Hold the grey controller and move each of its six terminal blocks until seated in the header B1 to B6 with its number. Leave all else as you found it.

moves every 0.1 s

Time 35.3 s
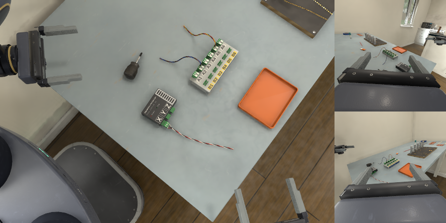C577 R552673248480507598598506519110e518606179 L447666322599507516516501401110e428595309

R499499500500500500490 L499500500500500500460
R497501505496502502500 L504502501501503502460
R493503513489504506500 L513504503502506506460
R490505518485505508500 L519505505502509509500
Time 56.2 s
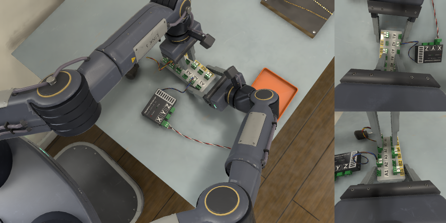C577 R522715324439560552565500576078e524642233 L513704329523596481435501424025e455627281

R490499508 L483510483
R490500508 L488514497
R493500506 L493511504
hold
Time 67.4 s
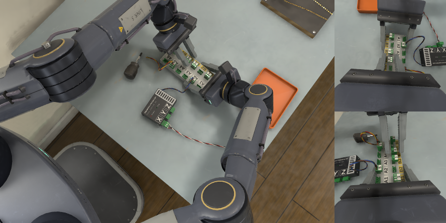C577 R519715327439559552565500576070e523642236 L516707335546580461435500424025e452628296

hold
hold
L499495498
L498487495
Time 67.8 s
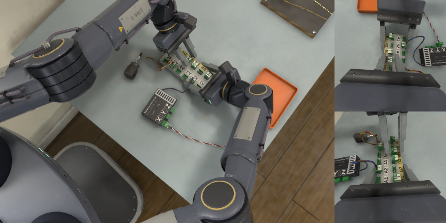C577 R519715327439559552565500576070e523642236 L515707335546580461435500424025e452628296

L497484486
L495491474501500501500e504488472
L498500469502500502500
L503509474
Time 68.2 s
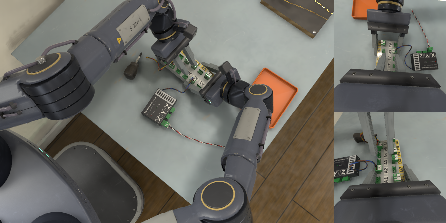C577 R519715327439559552565500576070e523642236 L515703325545581462435500424025e453622285

L507513482
L509512487
L507507493
hold
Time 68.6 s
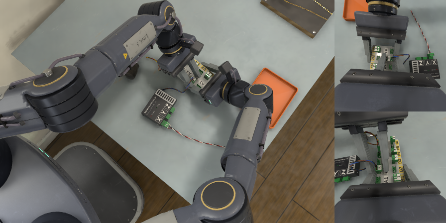C577 R519715327439559552565500576070e523642236 L518708319544582463435500424025e454625282

L499500500500500500500
hold
hold
L499499500500500500475
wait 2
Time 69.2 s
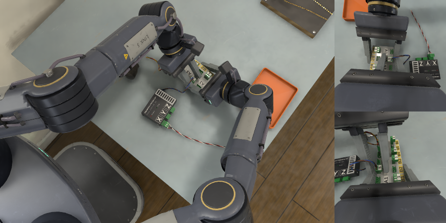C577 R519715327439559552565500576070e523642236 L518708319544582463435500424021e454625282

hold
hold
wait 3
R499508499 L499496500
R499509499 L499492500
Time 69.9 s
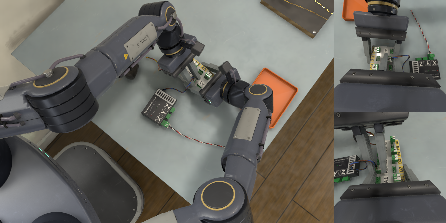C577 R519715327439559552565500576070e523642236 L518708319544582463435500424014e454625282

L499487500
L499483501
L496486508
L492490517
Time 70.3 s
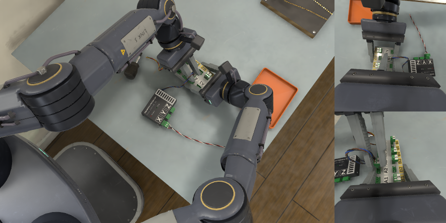C577 R519715327439559552565500576070e523642236 L518702321544582463435500424014e453622282

R499508499 L489494526
L487498532
R499507499 L486500534
L486502532
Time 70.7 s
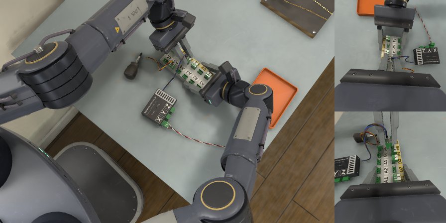C577 R519715327439559552565500576070e523642236 L512701335544582463435500424014e452623292

L491508521
L495512510
L498509503
L499503501
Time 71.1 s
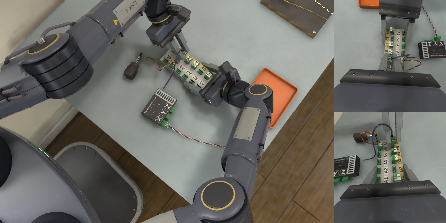C577 R519715327439559552565500576070e523642236 L511705339544582463435500424014e451626297

hold
hold
L499502500
L499506499
L499508499
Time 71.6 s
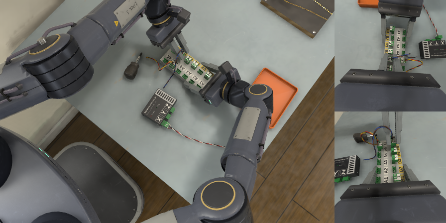C577 R519715327439559552565500576070e523642236 L511706339544582463435500424014e451627297

L499509500
L499512500
L499514500
L499509500
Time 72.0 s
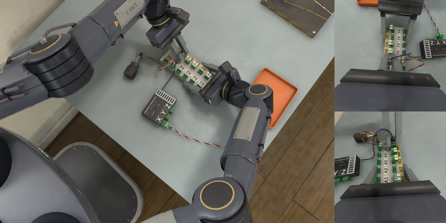C577 R519715327439559552565500576070e523642236 L511708339544581462435500424014e451628298

L499503500
L499500500
L499498500
hold
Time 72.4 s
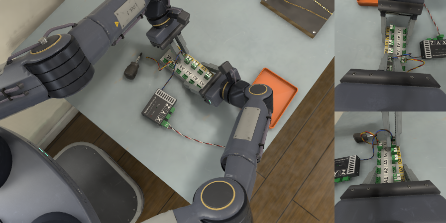C577 R519715327439559552565500576070e523642236 L511708339544582463435500424014e451628298

hold
L499498500500500500510
L499498500500500500508
hold
hold
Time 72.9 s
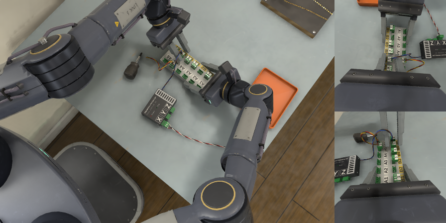C577 R519715327439559552565500576070e523642236 L511707339544582463435500424023e451627298

L495497503500500500496
L489492507e499498502
L483490505
L478492494
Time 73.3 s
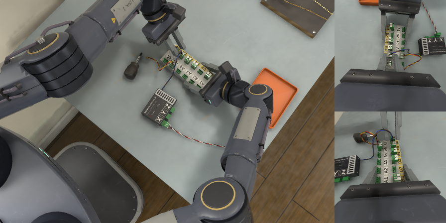C577 R519715327439559552565500576070e523642236 L507705341544582463435500424019e450625297

L478497487
L485501484
L494504487
L501505490
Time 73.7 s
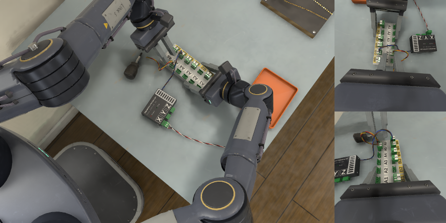C577 R519715327439559552565500576070e523642236 L501705335544582463435500424019e451620292

L506507491
L509507491
L507505493
L503502497
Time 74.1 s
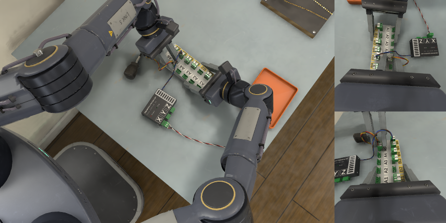C577 R519715327439559552565500576070e523642236 L504708332544582463435500424019e452622290

hold
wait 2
L499499500500500500481
hold
hold
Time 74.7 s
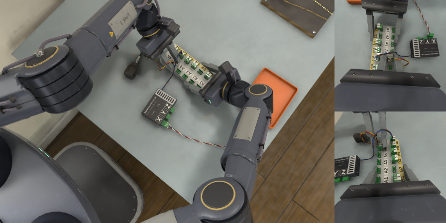C577 R519715327439559552565500576070e523642236 L504708331544582463435500424017e452622290

hold
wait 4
R499511499 L499496500
R499513499 L499492500
R499514499 L499487500
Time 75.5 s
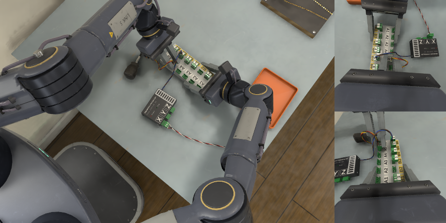C577 R519715327439559552565500576070e523642236 L504707331544582463435500424014e452622289

L499482501
L497478502
L496474504
R499511499 L503470503e497489497
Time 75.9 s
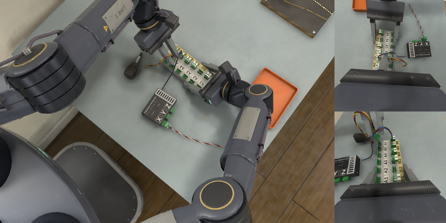C577 R519715327439559552565500576070e523642236 L503697332544582463435500424014e450616289

R499508499 L512473500
R499507499 L525483495
L533495492
L536503490
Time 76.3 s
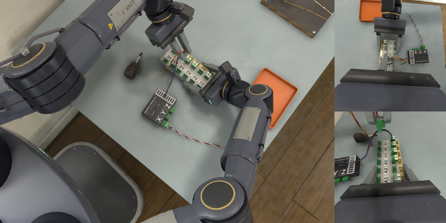C577 R519715327439559552565500576070e523642236 L513690331543582463435500424014e451617288

L534508490
L523520492
L513530494
L505530497
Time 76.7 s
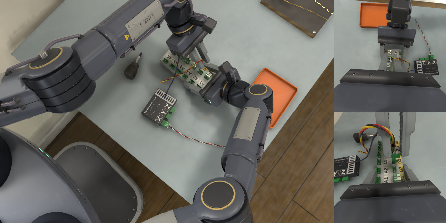C577 R519715327439559552565500576070e523642236 L524698327543582463435500424014e453626290

L501524498
L500512499
hold
hold
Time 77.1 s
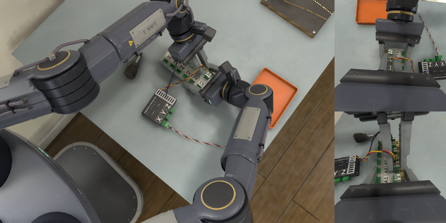C577 R519715327439559552565500576070e523642236 L525705327544582463435500424014e453629291

hold
L498502501
L498505501
L499508500
L499509500
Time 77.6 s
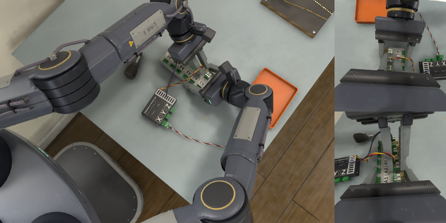C577 R519715327439559552565500576070e523642236 L525706327544582463435500424014e454630291

L499512500
L499514500
L499509500
L499503501
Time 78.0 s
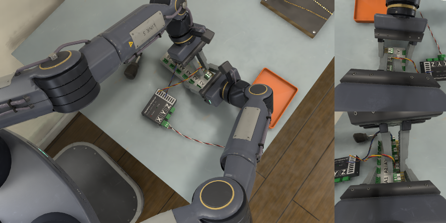C577 R519715327439559552565500576070e523642236 L525708327544581462435500424014e453631292

L499500501
L499498500
hold
hold
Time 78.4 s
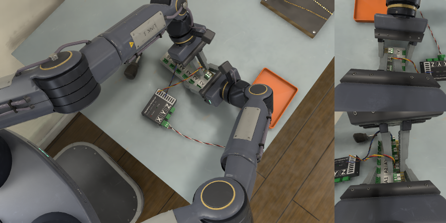C577 R519715327439559552565500576070e523642236 L525708327544582463435500424014e454631292

L499498500500500500511
hold
hold
hold
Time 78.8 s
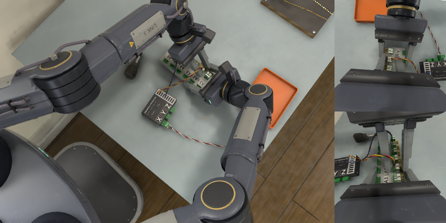C577 R519715327439559552565500576070e523642236 L525707327544582463435500424025e454631292

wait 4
L498500500
hold
hold
L493490506
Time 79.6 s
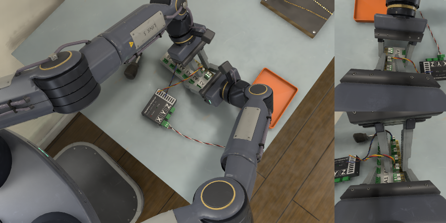C577 R519715327439559552565500576070e523642236 L525707327544582463435500424025e454631291

L486480511500500499500
L485468512499500499500
L486463511499500499500e494480502
L481466516499500499500e493482505
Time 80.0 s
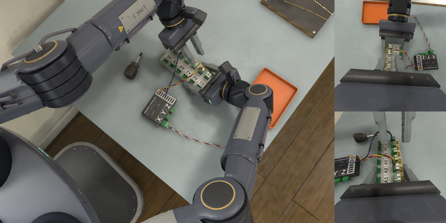C577 R519715327439559552565500576070e523642236 L518694332545581462435500424025e451623292

R499506499 L474473521499500499500e492484511
R499501499499500499500 L469481527499500499500e491487516
R499496499500501500500 L466487529499500499500e490490520
R500494499500504500500 L465490529499500499500e490494522
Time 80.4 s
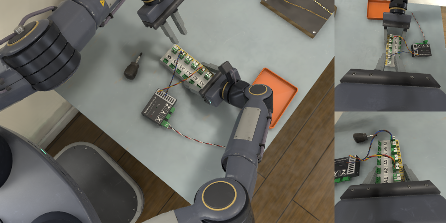C577 R519715327440560553566500575070e523641235 L505687344546580461435500424025e447616297

R501494499500507500500 L466490527499501499500e490496521
R503496498501512500500 L469492524499500499500
R504498498501516500500 L476494519
R505499497500518500500e507493478 L486497511
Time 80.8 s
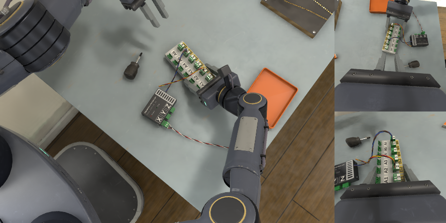C577 R520714327451560564579500561070e525636229 L494684353547579460436500424025e443614305

R504498497500518500500e506494480 L495498503
R504498498501518501500e504494484
R504497498501518501500e503494486
R504499498500518500500
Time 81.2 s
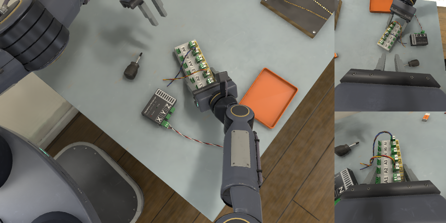C577 R523714326470560574593500537070e527633221 L494683353547579460435500424025e443614305

R503498499500518500500
R503499499500518500500
R503498499501518500500
R504499500501518500500
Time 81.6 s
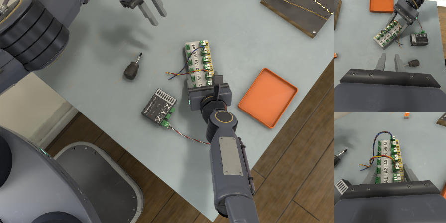C577 R525714326492560580599500510070e528631217 L494683353547579460435500424025e443614305

R503499500500518500500
R503499501500518500500
R503498501501518500500
R503498501501518500500
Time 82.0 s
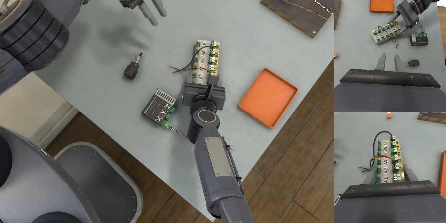C577 R526714326513560579599500483070e529634216 L494683353547579460435500424025e443614305

R503499501500518500500
R503499502500518499500
R503498502501517499500
R504498502501518500500
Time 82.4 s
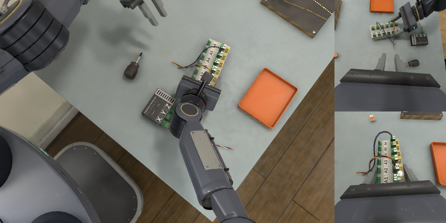C577 R528714327534560573590500457070e528639219 L494684353547579460435500424025e443614305

R504499502501517500500
R503500501500514499500
R501501501500510499500
R500501501
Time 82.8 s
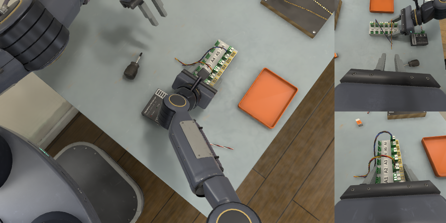C577 R530715328547560565581499441070e527642225 L494684353547579460435500424025e443614305

R499501500501501500500
hold
hold
R499500500500500500518
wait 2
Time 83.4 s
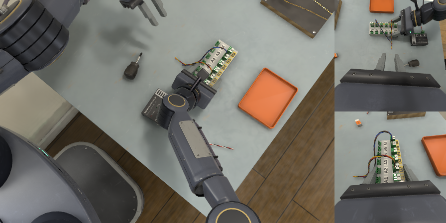C577 R530715328547559565581500441070e527643225 L494683353547579460435500424025e443614305

hold
hold
hold
hold
hold
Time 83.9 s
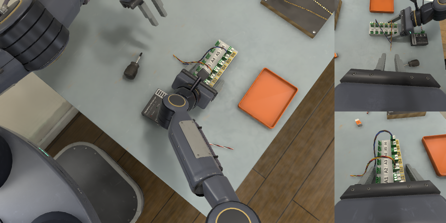C577 R530715328547560565581500441088e527643225 L494684353547579460435500424025e443614305

R493491490
R486482481
R481475475
R479470473
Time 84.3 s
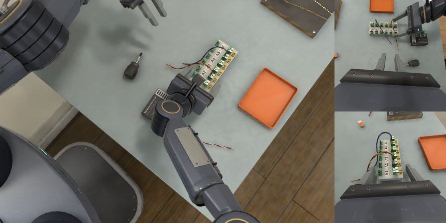C577 R525709321547559565581500441088e528638221 L494683353547579460435500424025e443614305

R480465474500500499500
R483464477
R486466481
R489472486
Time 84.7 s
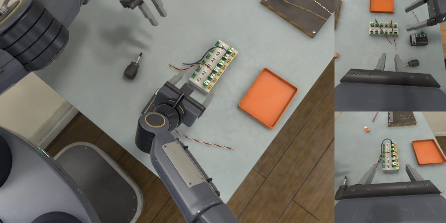C577 R518695311547559565581500442088e527626214 L494683353547579460435500424025e443614305

R493484492
R497494497
hold
hold
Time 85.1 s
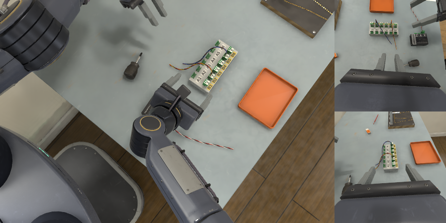C577 R516690309548559565581500441088e527622212 L494684353547579460435500424025e443614305

hold
hold
hold
hold
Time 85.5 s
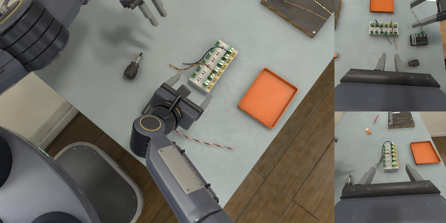C577 R516690309548559565581500441088e527622212 L494684353547579460435500424025e443614305

hold
hold
hold
hold
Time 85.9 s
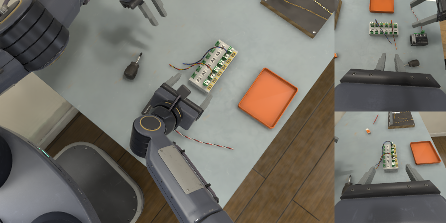C577 R516690309548559565581500441088e527622212 L494684353547579460435500424025e443614305

done
